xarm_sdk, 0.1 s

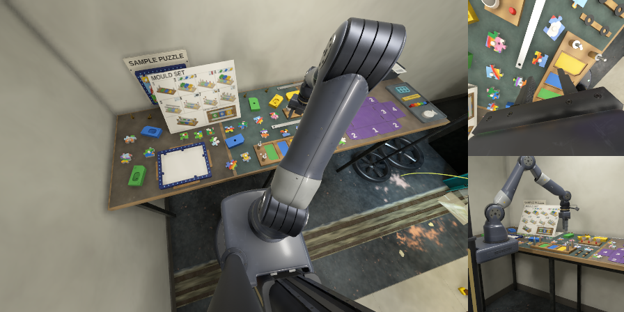R 490 -231 136, -1 -1 -100, -65 -76 1, 48. Base. Camera 25 143 733, 46 -7 -89, -15 -99 0
arm.set_servo_cartesian([490.2, -230.5, 136.4, 179.2, 0.4, -40.5])
arm.set_gripper_position(371)
base.move(0.0, 0.0, 0.0)

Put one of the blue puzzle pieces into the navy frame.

arm.set_servo_cartesian([503.4, -226.2, 93.8, 179.4, 0.0, -44.5])
arm.set_gripper_position(201)
